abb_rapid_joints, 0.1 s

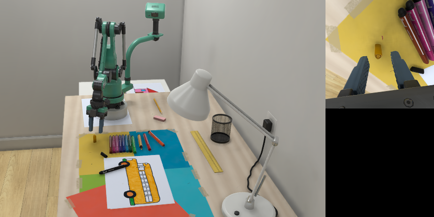R joints 63 6 149 -2 78 12, 113 -233 57, 6 -20 -98, 96 27 0, 32. Camera 1126 -1317 870, -49 76 -44, 83 56 4
MoveAbsJ [62.6,5.6,148.6,-2.3,78.5,11.7], vmax, fine, tool0;
g_MoveTo 32.3;

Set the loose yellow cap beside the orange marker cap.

MoveAbsJ [63.3,12.6,155.4,-2.1,78.5,11.0], vmax, fine, tool0;
